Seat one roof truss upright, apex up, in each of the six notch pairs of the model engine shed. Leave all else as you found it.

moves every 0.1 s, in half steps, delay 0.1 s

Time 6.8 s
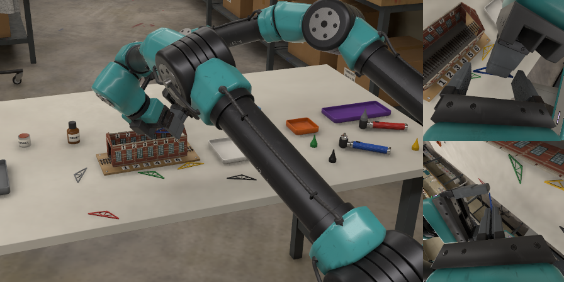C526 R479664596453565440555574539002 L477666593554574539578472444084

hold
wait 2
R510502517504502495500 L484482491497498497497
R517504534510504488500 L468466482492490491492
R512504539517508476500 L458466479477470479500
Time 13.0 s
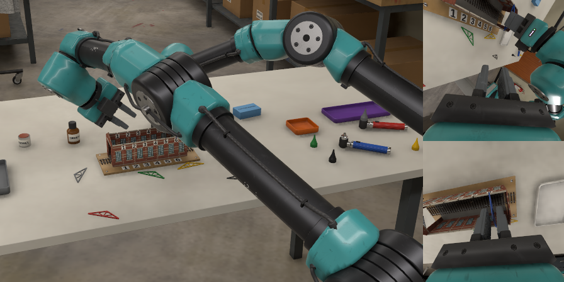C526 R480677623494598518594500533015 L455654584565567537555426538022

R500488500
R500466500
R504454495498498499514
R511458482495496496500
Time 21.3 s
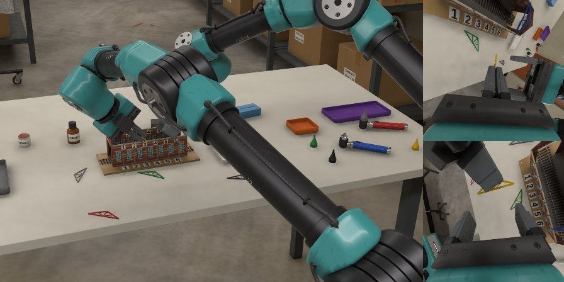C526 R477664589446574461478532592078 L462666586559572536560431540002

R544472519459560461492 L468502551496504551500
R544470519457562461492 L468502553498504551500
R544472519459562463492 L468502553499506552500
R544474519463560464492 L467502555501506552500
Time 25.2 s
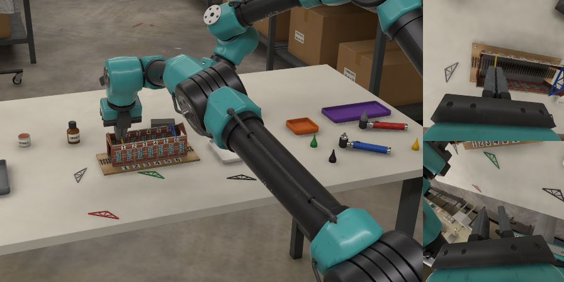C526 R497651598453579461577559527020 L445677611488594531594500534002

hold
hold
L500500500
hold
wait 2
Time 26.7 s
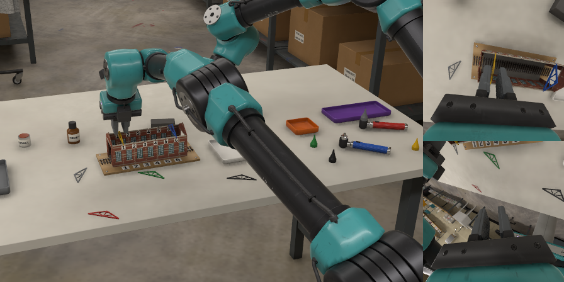C526 R497651598453579461577559527020 L446671610489594531594501533016

L496512407484522504500
R492500498 L496530391480528503530
R473500494 L495536380479530500500
R446502491502498501500 L498538379477530500527
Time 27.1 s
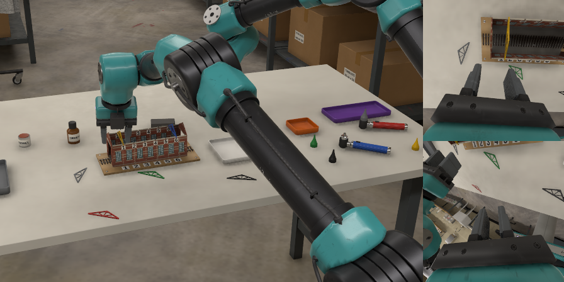C526 R497651598453579461577559527020 L445673592490597522598506517050

R423502486 L496538378480532498500
R413502485 L496538376480532496517
R429500488 L495536380481532494500
R453500490 L498534393483530493500
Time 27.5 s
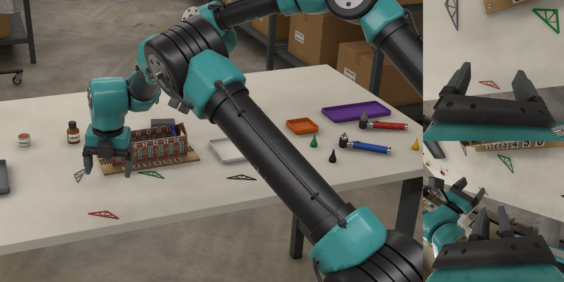C526 R484651595454579461576558528020 L444680568495599511600506496081

R476500495 L497526416487524494500
L498518443491516495500
L500508473
R500500500 L500502494
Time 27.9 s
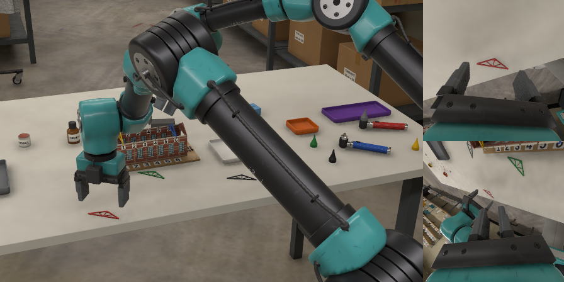C526 R475651594453579461576558528020 L444687546500600500597500474085

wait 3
L500500500
hold
hold
L498520499499500502500
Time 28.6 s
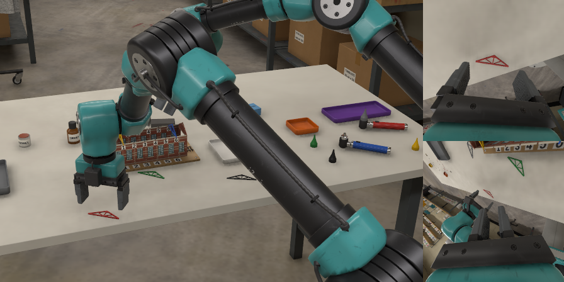C526 R475651594453579461576559528020 L444687545501600500597499474085

L496538499501500502500
L498538499
L498528499
L500520500
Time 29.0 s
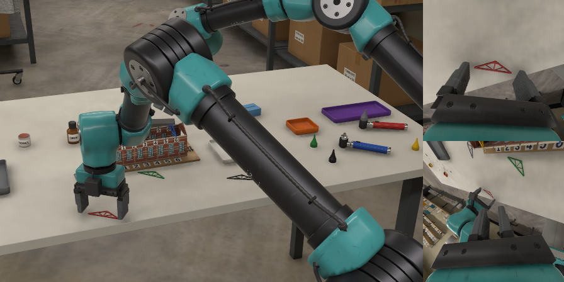C526 R475651594453579461576559528020 L444694545500600500597500474085

L501516498
L500508500
hold
hold
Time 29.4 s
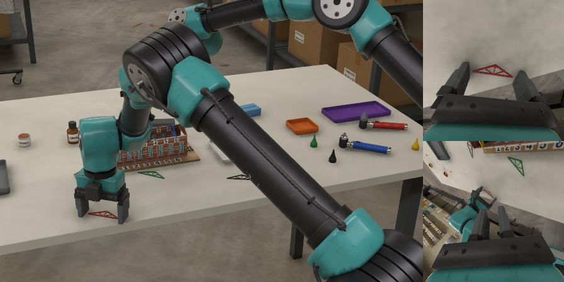C526 R475651594453579461576559528020 L444696545500600500597500474086

L500502500500500500486
hold
hold
hold
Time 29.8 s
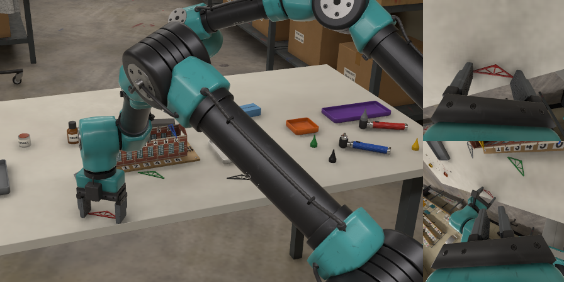C526 R475651594453579461576559528020 L444696545500600500597500474075

hold
L500502500500500500496
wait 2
L502476501
L506450508501500498500
L521438535501502482500
L540446564504508466500
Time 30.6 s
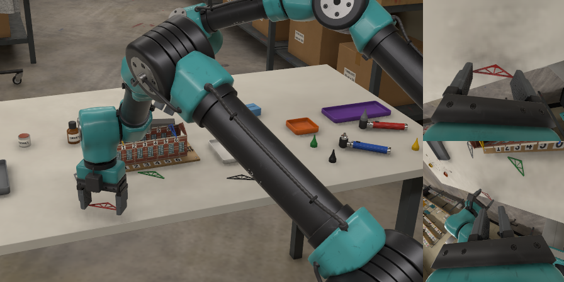C526 R475651594453579461576559528020 L445689546502600500596498474075

L547452576510512457500
L547458576515516454500
L543462569522520454500
L541464566529522456500
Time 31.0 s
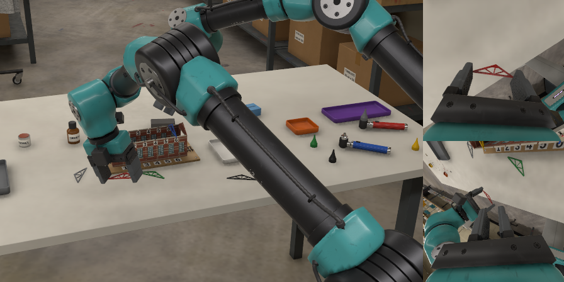C526 R475651594453579461576559528020 L454679562533594507589472463075

L538464563533522459500
R498502499 L536466563536524463500
R490520491500502500500 L533468558539526466500
R480538482 L530468555542526469500
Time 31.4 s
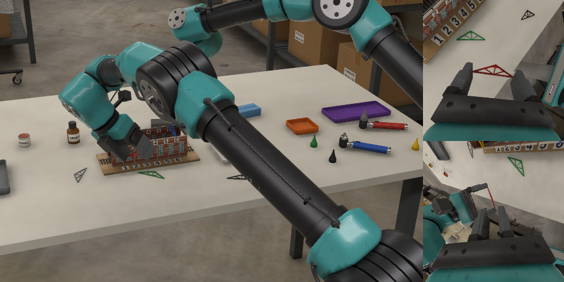C526 R475651594453579461576559528020 L462672574557580518573461443075

R478546477 L525472545537520473500
R480544475 L520480533529516479500
R482536476 L511490518516508488500
R485528479 L503496505506502495500
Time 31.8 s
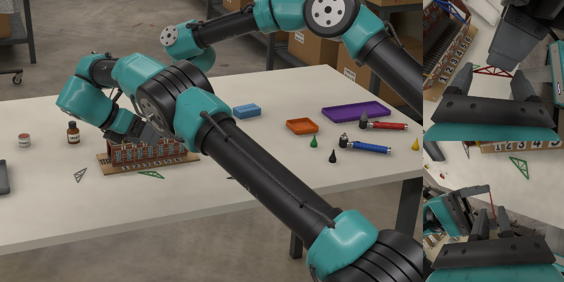C526 R471660589453579461576559527020 L467666584574561527555467423075

R493514488
hold
hold
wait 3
R498498499499500502493
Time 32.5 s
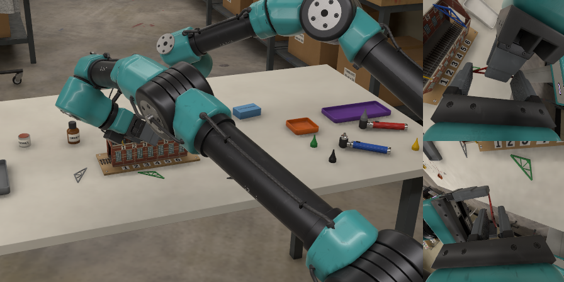C526 R469664586453579461576559527020 L467666585576559527553468422075

R498498499499500502480
hold
hold
hold
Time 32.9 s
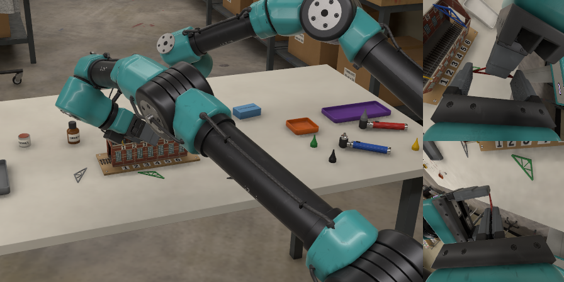C526 R469664586452579461576559527002 L467666585576559527553468422075

hold
hold
L500502500500500500511
hold
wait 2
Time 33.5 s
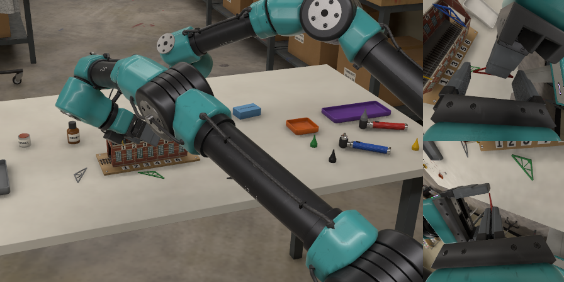C526 R469664586452579461576559527002 L467666585576559527553468422086

hold
hold
R513500520506500493500 L483486495498498499500
R525500543512500487500 L465474490490492497492
R520504560521502477500 L464472489473474492500
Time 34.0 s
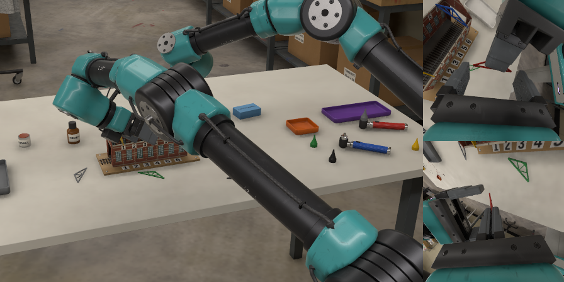C526 R471664589455581464578556529002 L465664584576559528554466423086

R509510569532502470500 L471480492456458487500
R502510573539504467500 L471480492446448484500
R502510573541508468500 L471480494444444484500
R500508573542510471500 L469478493444442484492
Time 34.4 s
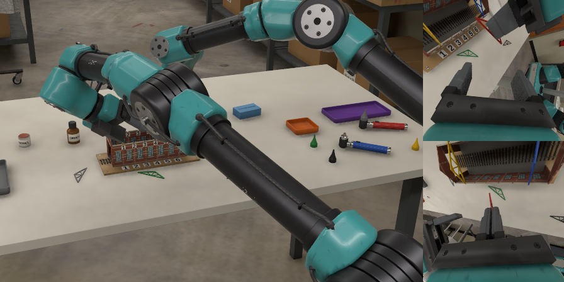C526 R473665605473595485588530537002 L458659582572562531569440460078

R500510573543510475500 L469480491445442482500
R501520561539510480500 L471482492449444481492
R501532546532508484500 L475482493455448483500
R499540527517506490500 L481486494467460486492
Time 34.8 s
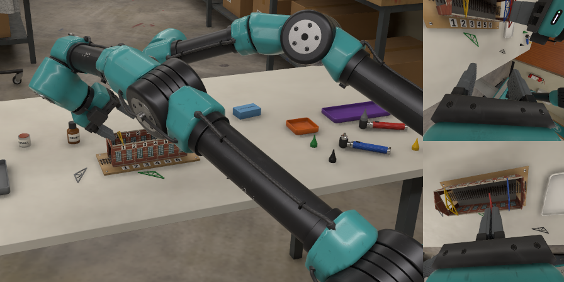C526 R473668618490598515594504535002 L452655580567566536564425517062

R500542508507502498500 L487490496478472489500
R502526501502500501500 L492496500489486495492
R500510500 L498498499496496499500
L500502500498500499492
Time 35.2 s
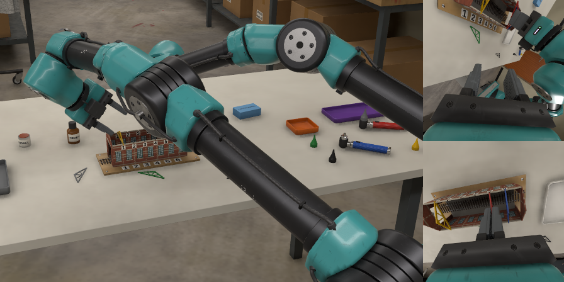C526 R473675621493598520594500533002 L449653579564567537555426539046

hold
L500502500502500501492
hold
L500500500500500500492
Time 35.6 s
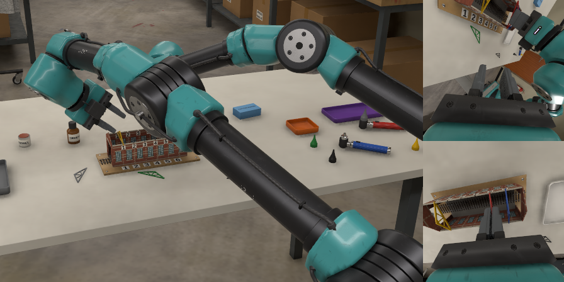C526 R473675621493598520594500533002 L449653579564567538555426539030

hold
hold
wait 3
R500504500498500499500
R498508499494500498500
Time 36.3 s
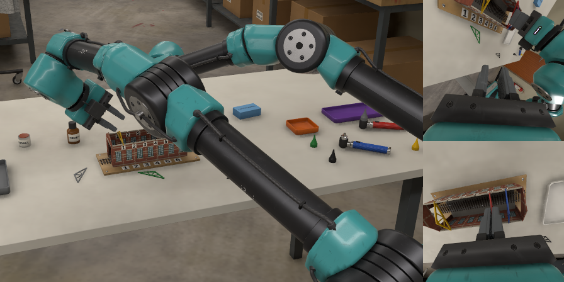C526 R473675621493598520594500533002 L449653579564567537554426539022

R498510501
R498506501498500499500
R500506500498502499500
R502504501498504499500
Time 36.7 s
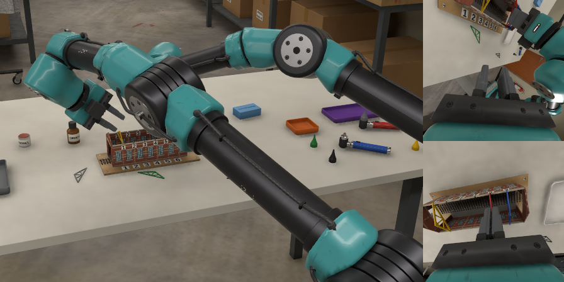C526 R473676621494598517594500533002 L449653579564567537555426539022

R502504501500506500500
R504504501501508498500
hold
R504502501498504499500
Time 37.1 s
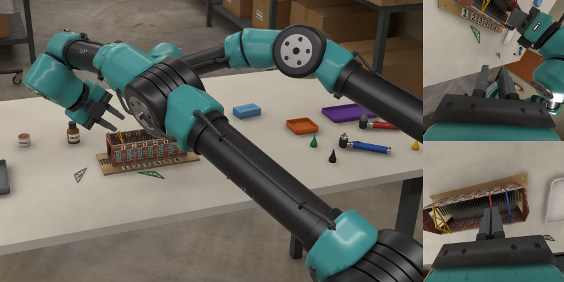C526 R473676621494598518596500530002 L449653579564567537554426539022

R502504499500502500500
R502504499502496501500
R502504501502492499500
R502504501502492499500
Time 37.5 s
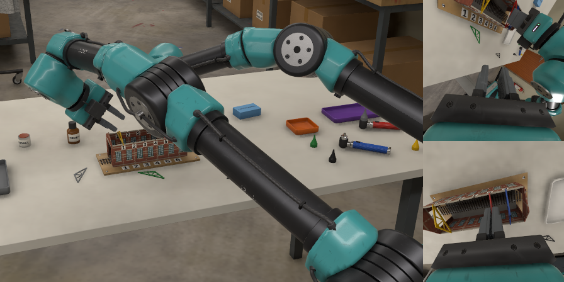C526 R473677621494598518595501530002 L449653579564567537555426539022

R504502501502492501500
R504502501502494501500 L500498500
R501502502
R502502501500500500500
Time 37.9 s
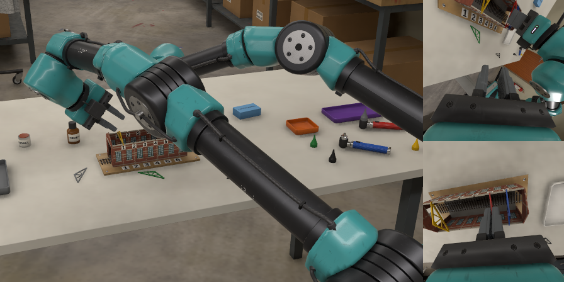C526 R473677621493598519594500535002 L449653579564567537554426539022

R500502500500502500500
R499502502501504498500
hold
R500502500500500500500
